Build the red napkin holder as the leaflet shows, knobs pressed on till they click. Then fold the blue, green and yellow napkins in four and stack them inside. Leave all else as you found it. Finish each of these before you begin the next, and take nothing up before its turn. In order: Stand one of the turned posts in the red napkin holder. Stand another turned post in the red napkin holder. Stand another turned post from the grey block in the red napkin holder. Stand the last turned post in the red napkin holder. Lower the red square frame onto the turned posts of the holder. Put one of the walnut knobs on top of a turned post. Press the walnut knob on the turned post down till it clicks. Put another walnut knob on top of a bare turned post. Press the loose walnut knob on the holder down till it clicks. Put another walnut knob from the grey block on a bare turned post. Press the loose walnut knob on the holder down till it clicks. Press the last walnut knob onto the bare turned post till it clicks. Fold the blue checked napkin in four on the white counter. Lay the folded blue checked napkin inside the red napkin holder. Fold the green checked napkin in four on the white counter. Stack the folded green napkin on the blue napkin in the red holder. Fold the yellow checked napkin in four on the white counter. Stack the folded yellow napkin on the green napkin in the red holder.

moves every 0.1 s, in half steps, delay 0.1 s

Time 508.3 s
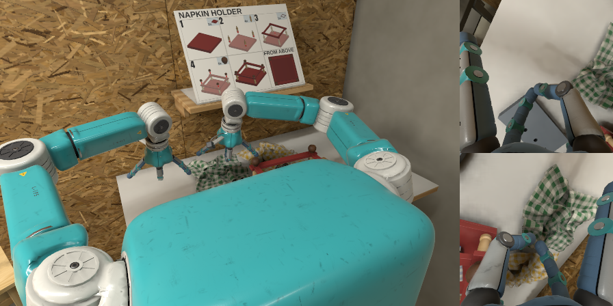C529 R493615458487595528496472596001t500490621i594500610m500505623r404500609e572577445 L443614434486595527484471594000t500505620i590500614m500494623r415500617e398567369

Rt500528475i497500503m500460450r505500504 Li501500499r499500499
Rt500527475i493500506m500464452 Lm500504498r499500499
Rt500521482i492500506m500469464r505500504
Rt500515488m500475474r505500504 Lr499500500
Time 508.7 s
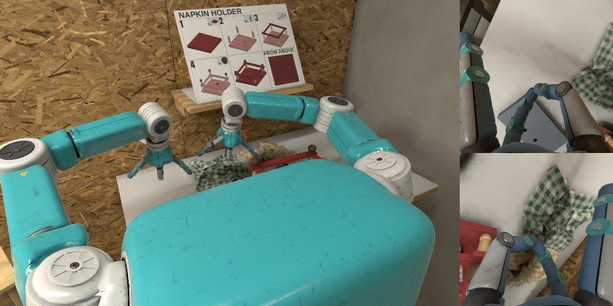C529 R493615458487595528496472596000t500494618i589500615m500500620r409500613e572577445 L443614434486595527484471594000t500505620i588500615m500494623r414500616e398567370

Rt500508493i494500504m500481483r506500504
Rt500502498i494500504m500490492r506500504
Rt500496501i494500504m500499499r506500504 Lr498500498
Rt500494502i499500501m500504502r506500503 Lr497500497
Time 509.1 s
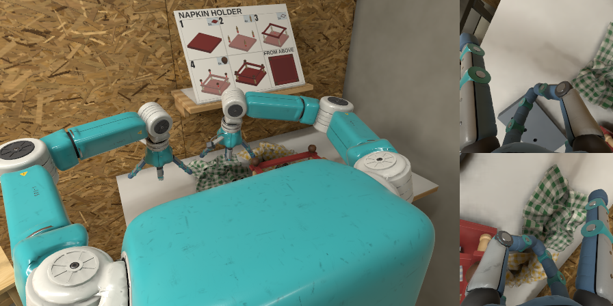C529 R493615458487595528496472596000t500491619i582500620m500500620r415500617e572577445 L443614434486595527484471594000t500505620i588500615m500494623r413500616e398567370

Ri504500497m500504502r506500503
Rt500498500i507500495m500501500r502500501
Rt500516490i508500495m500478481r497500498
Rt500528477i506500496m500465457r497500499 Lt500499500
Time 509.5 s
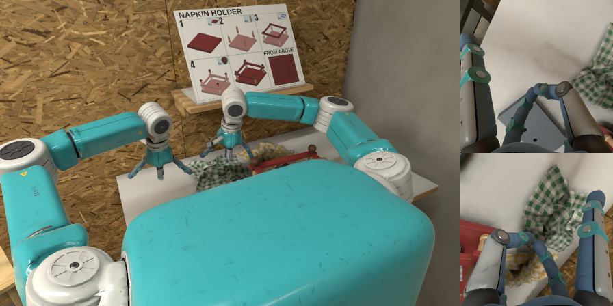C529 R493615458487595528496472596000t500489619i583500619m500500619r419500619e572577445 L443614434486595527484471594000t500505620i588500615m500494623r413500616e398567370

Rt500529473i504500498m500466451r502500501
Rt500523481i498500501m500471464r506500503
Rt500517486i494500504m500477475r506500503
Rt500512491m500483484r506500503
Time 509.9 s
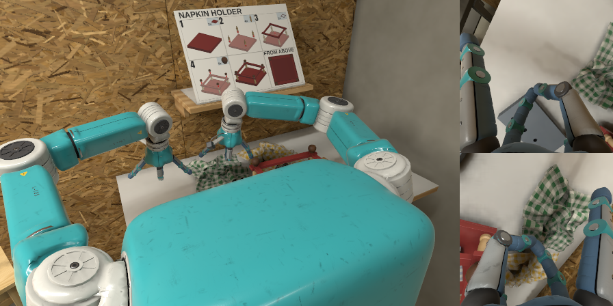C529 R493615458487595528496472596000t500491618i584500618m500498617r422500621e572577445 L443614434486595527484471594000t500504620i588500615m500494623r413500616e398567370

Rt500506495i494500503m500491492r506500503
Rt500499499i495500503m500499499r506500503
Rt500493503i499500501m500508505r506500502
Ri502500499r499500499
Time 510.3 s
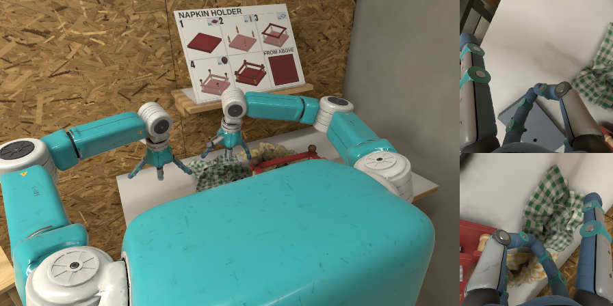C529 R493615458487595528496472596000t500488618i579500621m500500618r428500624e572577445 L443614434486595527484471594000t500504620i588500615m500494623r413500616e398567370

Rt500497501i508500495m500504502r492500496
Rt500515490i509500494m500480482r488500494
Rt500529477m500464458r491500496
Rt500531473i503500498m500464451r498500499
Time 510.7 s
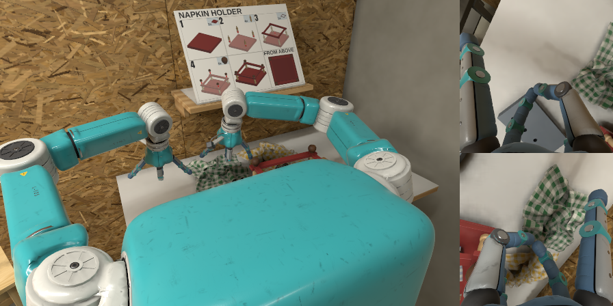C529 R493615458487595528496472596000t500490617i585500618m500498616r421500620e572577445 L443614434486595527484471594000t500504620i588500615m500494623r413500616e398567370

Rt500526477i499500500m500469460r504500502
Rt500521482i496500503m500474470r506500503
Rt500516487i494500504m500480479r506500503
Rt500510492i495500503m500486487r506500503
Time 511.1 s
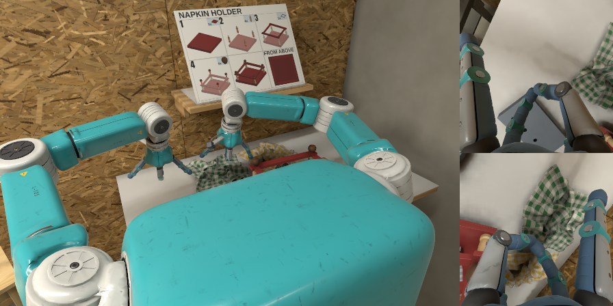C529 R493615458487595528496472596000t500491618i582500619m500497615r423500621e572577445 L443614434486595527484471594000t500504620i588500615m500494623r413500616e398567370

Rt500504497i496500502m500494495r506500503
Rt500498500i497500502m500503501r506500502
Rt500493503i501500499m500510506
Ri504500497r496500498
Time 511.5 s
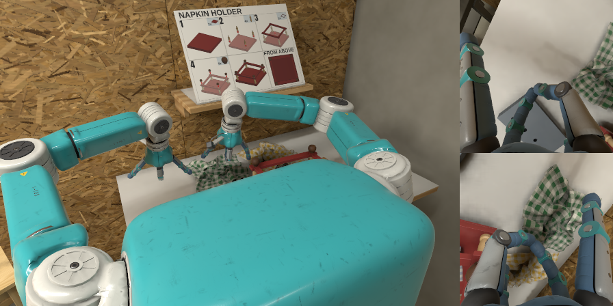C529 R493615458487595528496472596000t500487619i578500622m500500617r430500624e572577445 L443614434486595527484471594000t500504620i589500615m500494623r413500616e398567370

Rt500499502i507500495m500503503r490500496
Rt500517491i506500496m500478483r487500494
Rt500531477i501500499m500463458r491500496
Rt500531472i497500502m500464451r498500499
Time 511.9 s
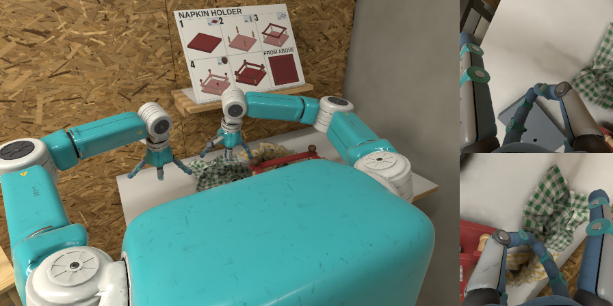C529 R493615458487595528496472596000t500490619i584500618m500497616r419500619e572577445 L443614434486595527484471594000t500504620i589500615m500494623r413500616e398567370

Rt500525478i494500503m500470463r505500503
Rt500520483i494500503m500475473r506500503
Rt500515489i494500503m500481482r506500503
Rt500509493i494500503m500488489r506500503
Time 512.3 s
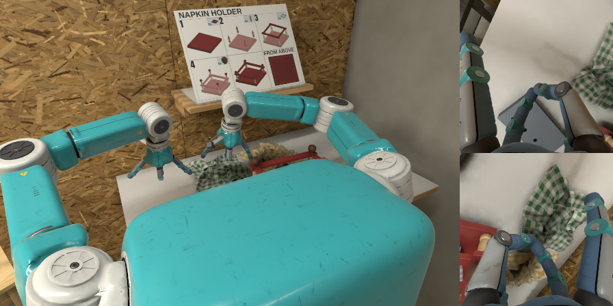C529 R493615458487595528496472596000t500490619i578500621m500497616r423500622e572577445 L443614434486595527484471594000t500504620i589500615m500494623r413500616e398567370

Rt500503498i494500503m500496497r506500503
Rt500496501i494500503m500506503r506500502
Rt500494503i498500501m500509505r500500499
Ri505500498r494500497
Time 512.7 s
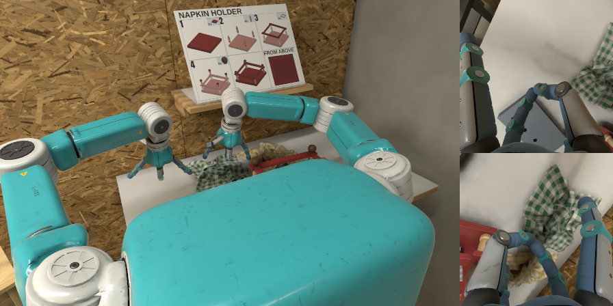C529 R493615458487595528496472596000t500488620i572500624m500499617r429500624e572577445 L443614434486595527484471594000t500504620i589500615m500494623r413500616e398567370

Rt500507496i510500495m500492494r488500494
Rt500524483i510500495m500471472r489500495 Lm500505498
Rt500533470i505500497m500462449r495500497
Rt500527474i500500499m500468457r501500500
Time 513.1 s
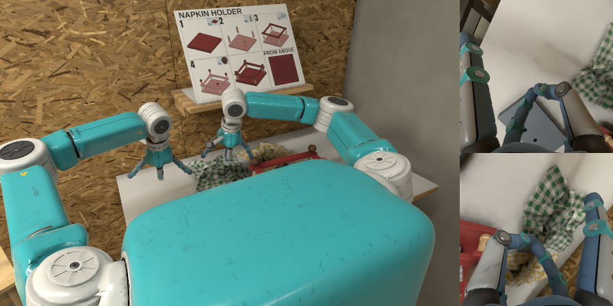C529 R493615458487595528496472596000t500491618i581500620m500497615r419500619e572577445 L443614434486595527484471594000t500504621i589500615m500494624r413500616e398567370

Rt500523479i495500502m500472466r506500503
Rt500518484i494500503m500477475r506500503
Rt500513490i494500503m500483483r506500503
Rt500507494i494500503m500491491r506500503
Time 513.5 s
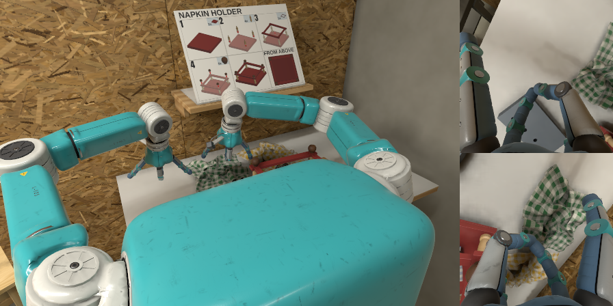C529 R493615458487595528496472596000t500490618i576500621m500497615r424500621e572577445 L443614434486595527484471594000t500504621i589500615m500495624r413500616e398567370

Rt500501499i494500502m500499498r506500502
Rt500495502i494500502m500507504r506500502
Rt500494503i499500500m500510506r501500500
Rt500495503i508500497r492500497
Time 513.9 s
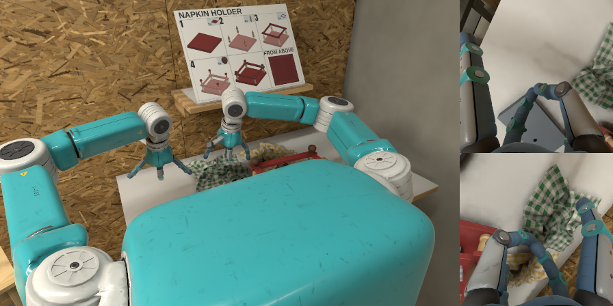C529 R493615458487595528496472596000t500487619i570500624m500499616r430500624e572577445 L443614434486595527484471594000t500504621i589500615m500495624r413500616e398567370

Rt500512493i513500495m500486489r488500495
Rt500527480i511500495m500467465r489500495
Rt500533471i504500498m500462451r496500498
Rt500525478i499500501m500470463r503500502
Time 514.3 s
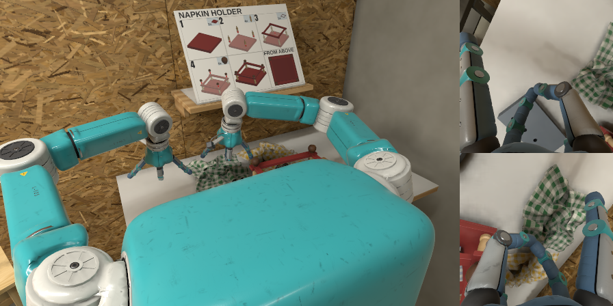C529 R493615458487595528496472596000t500491618i581500620m500497614r420500620e572577445 L443614434486595527484471594000t500504621i589500615m500495624r413500616e398567370

Rt500520484i494500503m500475473r506500503
Rt500514489m500481481r506500503
Rt500509493i494500503m500487488r506500503
Rt500503498i494500503m500495496r506500503
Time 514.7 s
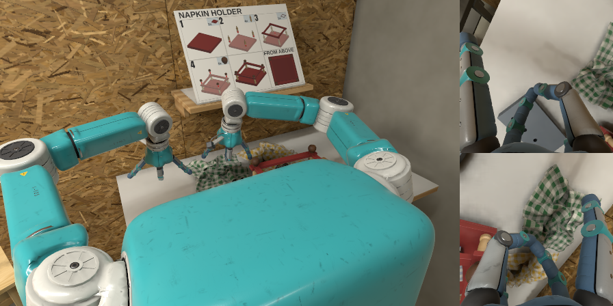C529 R493615458487595528496472596000t500491618i576500622m500497615r425500622e572577445 L443614434486595527484471594000t500504621i589500615m500495624r413500616e398567370

Rt500497501i494500503m500504502r506500502
Rt500493503i499500500m500510505r501500500
Ri506500497m500509505r495500497
Rt500503499i510500494m500497499r489500495
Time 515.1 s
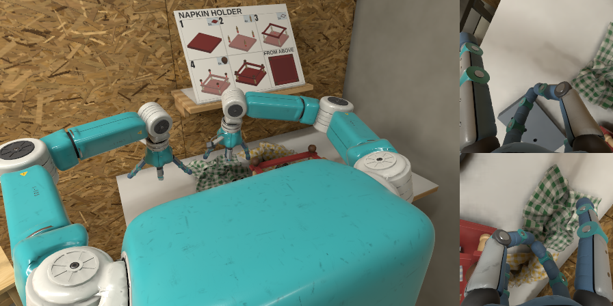C529 R493615458487595528496472596003t500486620i571500624m500502617r430500624e572577445 L443614434486595527484471594000t500504621i589500615m500495624r413500616e398567370

Rt500521487i510500494m500474478r489500494
Rt500533473i505500497m500462454r493500497
Rt500528474i501500500m500467456r499500500
Rt500523480i494500503m500473467r506500503
